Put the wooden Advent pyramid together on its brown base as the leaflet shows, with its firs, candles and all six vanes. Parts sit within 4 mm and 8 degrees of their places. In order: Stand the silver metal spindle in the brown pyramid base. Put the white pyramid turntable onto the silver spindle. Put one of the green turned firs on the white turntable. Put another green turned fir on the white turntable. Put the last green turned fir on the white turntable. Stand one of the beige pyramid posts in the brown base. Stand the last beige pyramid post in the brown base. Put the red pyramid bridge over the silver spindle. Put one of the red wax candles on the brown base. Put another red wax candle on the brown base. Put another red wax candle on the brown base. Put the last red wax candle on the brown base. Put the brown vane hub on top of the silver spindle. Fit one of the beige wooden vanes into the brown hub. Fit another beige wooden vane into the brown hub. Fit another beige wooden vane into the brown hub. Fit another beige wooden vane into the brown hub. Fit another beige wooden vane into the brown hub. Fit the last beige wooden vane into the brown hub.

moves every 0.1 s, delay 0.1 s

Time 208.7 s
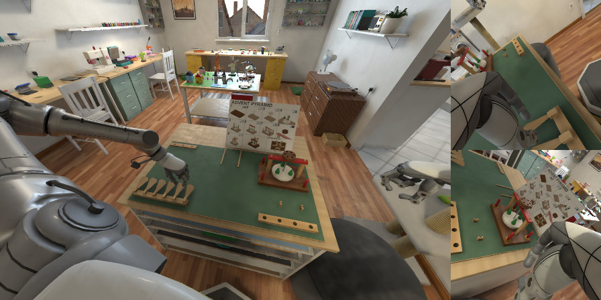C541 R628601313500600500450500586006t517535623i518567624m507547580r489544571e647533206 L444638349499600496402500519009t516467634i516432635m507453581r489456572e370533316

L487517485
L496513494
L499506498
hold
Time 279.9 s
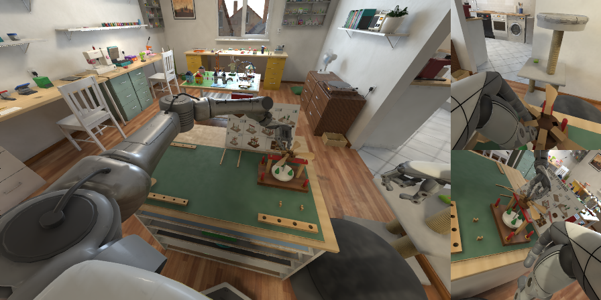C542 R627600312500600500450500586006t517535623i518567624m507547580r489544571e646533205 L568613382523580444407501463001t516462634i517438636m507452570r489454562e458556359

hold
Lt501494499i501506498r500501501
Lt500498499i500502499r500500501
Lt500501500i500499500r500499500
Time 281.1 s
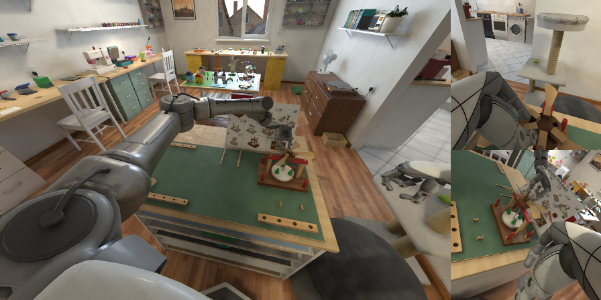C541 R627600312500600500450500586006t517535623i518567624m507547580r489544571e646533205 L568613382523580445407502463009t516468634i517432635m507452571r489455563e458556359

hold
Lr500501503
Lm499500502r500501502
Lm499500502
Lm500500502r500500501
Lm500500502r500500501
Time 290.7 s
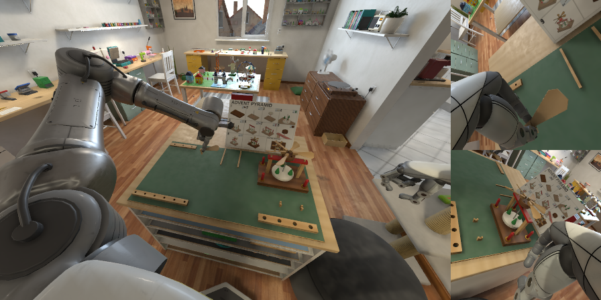C541 R628601312500600500450500586006t517535623i518567624m507547580r489544571e646533206 L477615388471592473505474404001t516462634i518440636m507451568r489453560e413526350

L553485504501525496500t502484495e529497510
L553486503502524496500t502484495e529496509
L553487501502523496500t502484495e528498508
L553487499502524496500e529501508
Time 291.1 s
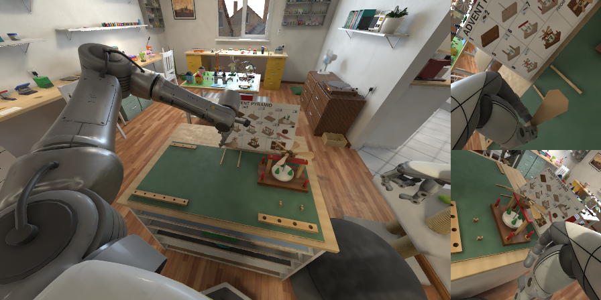C541 R627601312500600500450500586006t517535623i518567624m507547580r489544571e646533206 L497610390468593484473475407000t516462634i518440636m507451568r489453560e422525353

L553487498503523496500e528501507
L553488497504522495500e529501506
L553489495504522495500
L553490493505522496500
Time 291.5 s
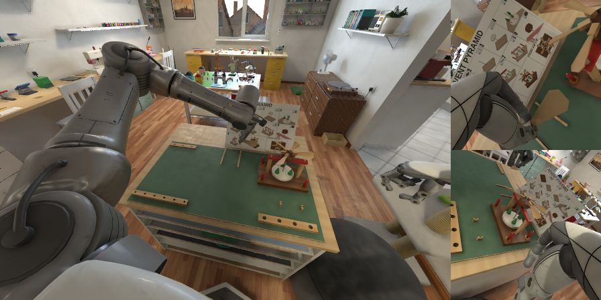C541 R627601312500600500450500586006t517535623i518567624m507547580r489544571e646533206 L520605389470595499442481421000t516462634i518440636m507451568r489453560e434524355

L553492491505521496500
L553493489504520495500e531504503
L551494487504519495500
L550496484504518495500
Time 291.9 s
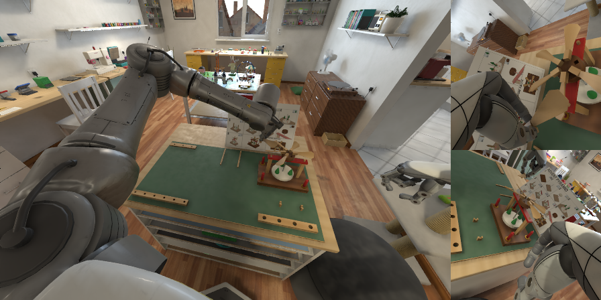C541 R627601312500600500450500586006t517535623i518567624m507547580r489544571e646533205 L544602386476596514420489441000t516462634i518440636m507451568r489453560e447525357

L549499479503516495500
L547501475502514495500e531511500
L542505471502511495500e531509498
L533509469501508496500
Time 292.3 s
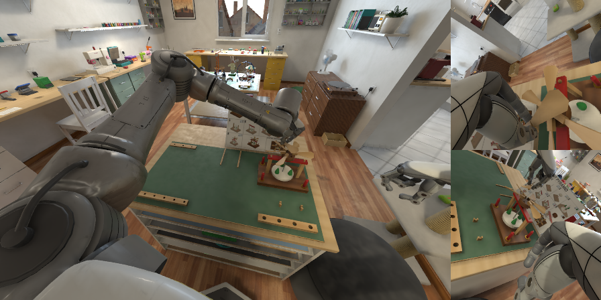C541 R627601312500600500450500586006t517535623i518567624m507547580r489544571e646533205 L565601377486596522408496461000t516462634i518440636m507451568r489453560e460528357

L519512477500505498500
L506511490t503486496i502514495
L499509497500500499500t502491498i501509497
L498504499t502492498i500508498m500500501
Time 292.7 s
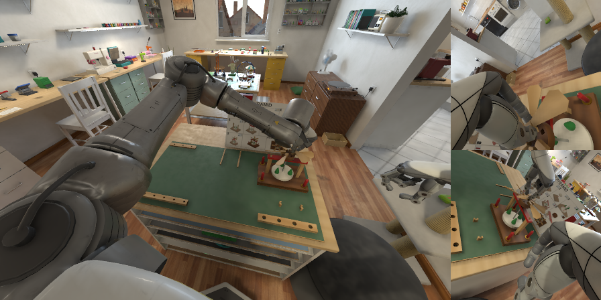C541 R627600312500600500450500586006t517535623i518567624m507547580r489544571e646533206 L573606369489597523406498466001t516462634i518439636m507451568r489453560e468532356

Lm500500502r500501501
Li501509497
Lt502492498r500501502
L499499500
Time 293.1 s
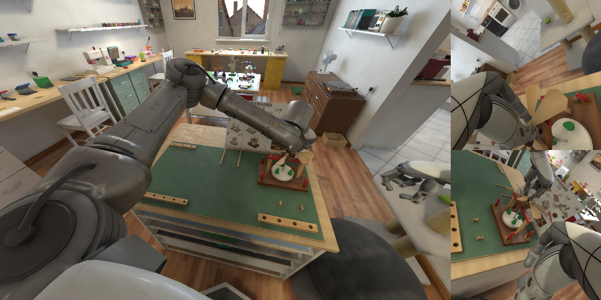C541 R627600312500600500450500586006t517535623i518567624m507547580r489544571e646533206 L573607369490597524406498466001t516462635i517439637m507451569r489454561e468533356

hold
L498500499500500498500
L497501498500501496500
L496502498500501495500
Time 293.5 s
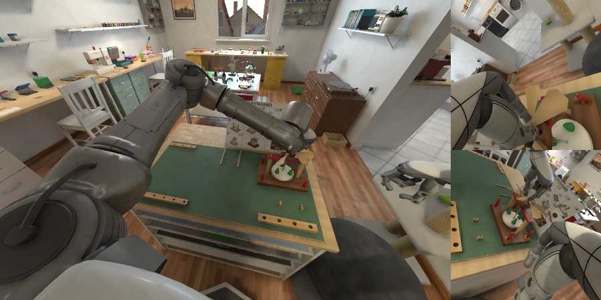C541 R627600312500600500450500586006t517535623i518567624m507547580r489544571e646533206 L573607369492597524406500467001t516463635i517439636m507451570r489454563e467533356

L496502498500500495500
L498501498
L499502499
L499502499
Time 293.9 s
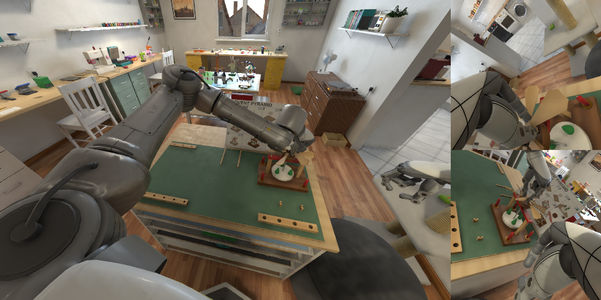C541 R627600312500600500450500586006t517535623i518567624m507547580r489544571e646533205 L573608368497597524406505467001t516463635i517439636m507451570r489454563e464537357

L499503499
L498503499
L498502499501501500500
hold
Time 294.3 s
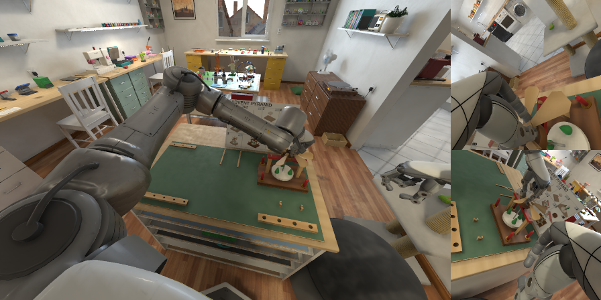C541 R627600312500600500450500586006t517535623i518567624m507547580r489544571e646533206 L573609368497597524406505467001t516463635i517439636m507451570r489454563e464538358

Lt502490497m500501501
L499500500t503489497i502510497m500501500r500500499
Lt503487496i502512496m500500499
Lt503486496i502514496r500499498
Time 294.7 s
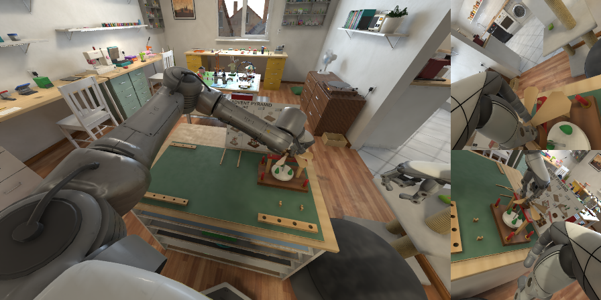C541 R627600312500600500450500586006t517535623i518567624m507547580r489544571e646533206 L573609368497597525405505468001t516462635i517439636m507452570r489454562e464538358

Lt503485495i502515495m500499498
L498498500t503484495i503517494
L499495500t503486496i503515495
L499494500499499501500t502491497i501510496
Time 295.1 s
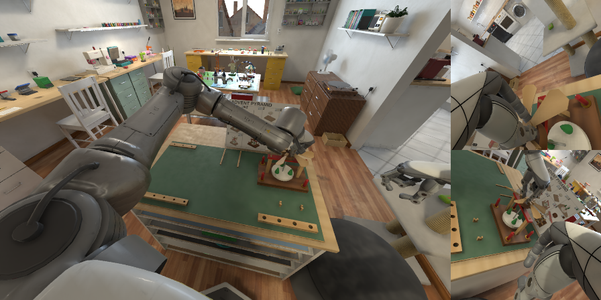C541 R627600312500600500450500586006t517535623i518567624m507547580r489544571e646533206 L573609368497597524405505468000t516462634i517439637m507451568r489453560e464538358

L499496500498498503500t502492498i501508497m500501501r500500501
L500498500498497503500r500501501
L500498500497497503500t502492498m500501502
L499498500498498503500t502492498r500501501
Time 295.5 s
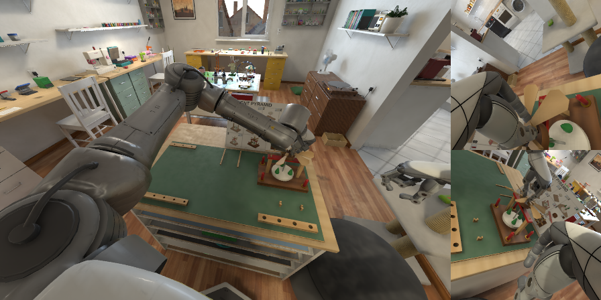C541 R627600312500600500450500586006t517535623i518567624m507547580r489544571e646533206 L573608369492597522406500465001t516462635i517439636m507452569r489454561e466536357

L499498500
hold
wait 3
L498500500
L497500500
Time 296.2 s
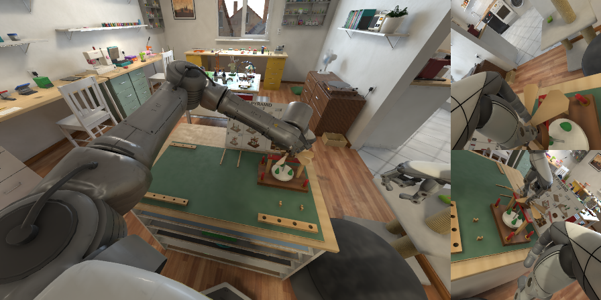C541 R627600312500600500450500586006t517535623i518567624m507547580r489544571e646533206 L573608369490597520407498464001t516462635i517439636m507452570r489455562e468534356

hold
hold
hold
L498499500499500498500
L498498500499500497500
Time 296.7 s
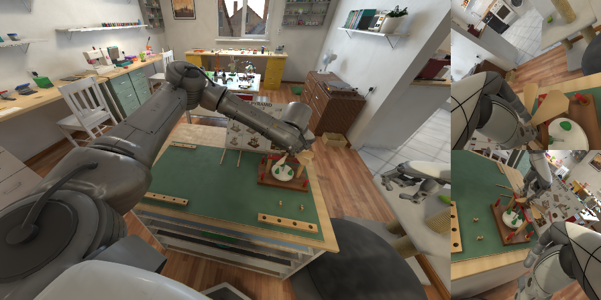C541 R627600312500600500450500586006t517535623i518567624m507547580r489544571e646533206 L573608369490597520407498464001t516462635i517439636m507452570r489455562e468535357

L497498500499501496500
L497498499499501496500
L498500499
L499501499
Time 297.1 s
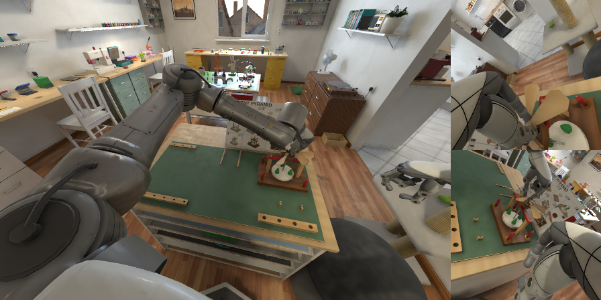C541 R627600312500600500450500586006t517535623i518567624m507547580r489544571e646533206 L572608369495598519407502464001t516462635i517439636m507452570r489455562e464536357

L499502499
L499503499
L498503499
L498502499
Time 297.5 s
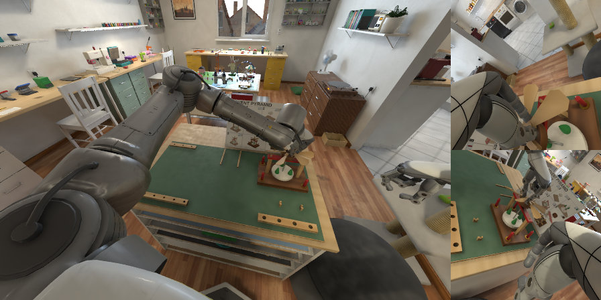C541 R627600312500600500450500586006t517535623i518567624m507547580r489544571e646533206 L573609369495598519407502464001t516462635i517439636m507452570r489455562e464538358

hold
hold
L499499499
hold
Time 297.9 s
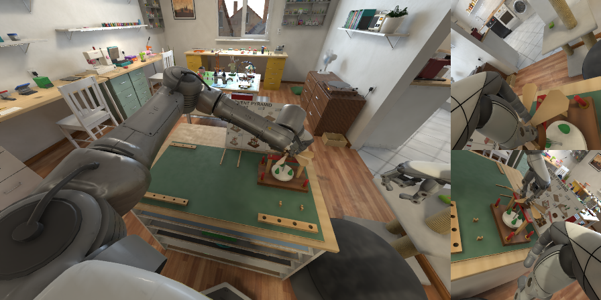C541 R627600312500600500450500586006t517535623i518567624m507547580r489544571e646533205 L572610369495598519407502464001t516462635i517439636m507452570r489455562e464538358

hold
L499500497503502500500
L499502496505503500500e503502500
L499503495506502500500e506501499
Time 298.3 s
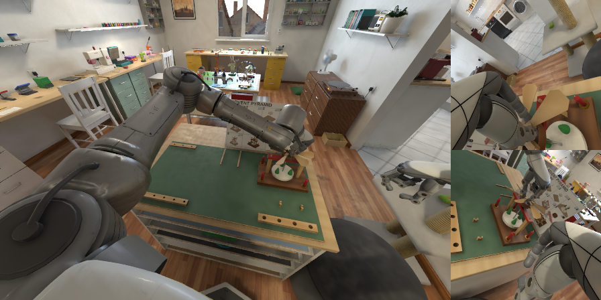C541 R627600312500600500450500586006t517535623i518567624m507547580r489544571e646533205 L573610368495598520406503465001t516462635i517439636m507452570r489455562e464538358

L500504496505500501500e507503499
L500505497504500501500
L500503498503500501500
L498502498
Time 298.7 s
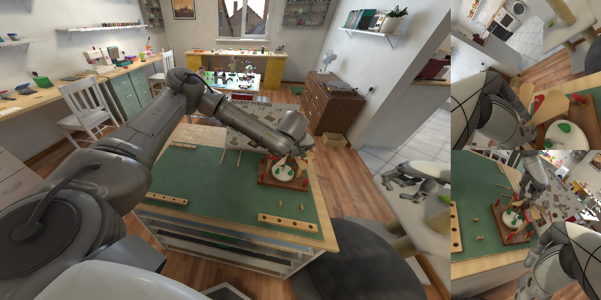C541 R627600312500600500450500586006t517535623i518567624m507547580r489544571e646533206 L573612367495596527406504467001t516462635i517439636m507452570r489455562e466539357

hold
hold
hold
Lt502492498i501507498
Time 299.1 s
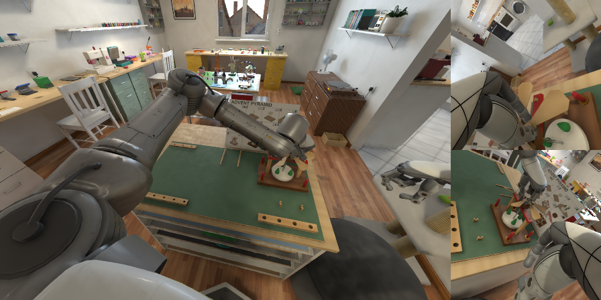C541 R627600312500600500450500586006t517535623i518567624m507547580r489544571e646533206 L573612367494596529406504467001t516462635i517439636m507452570r489455562e467539357

Lt501497499i501503499
Lt500501500i500499500
hold
Lt500501500
